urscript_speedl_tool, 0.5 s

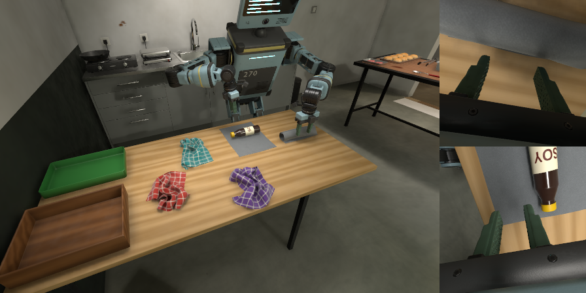R 58 535 1088, 13 99 5, 35 0 -94, 30. L 431 627 970, -1 100 0, 94 0 35, 60. Base. Camera 681, -2 59 81, 100 4 0

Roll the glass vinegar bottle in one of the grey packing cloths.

speedl(in_tool([0.000, 0.000, 0.000, 0.00, 0.00, 0.00]), a=5) # right
rq_move(186) # right
speedl(in_tool([0.037, -0.001, -0.040, 0.00, 0.00, -0.02]), a=5) # left
rq_move(116) # left
set_base([0.000, 0.000, 0.000])
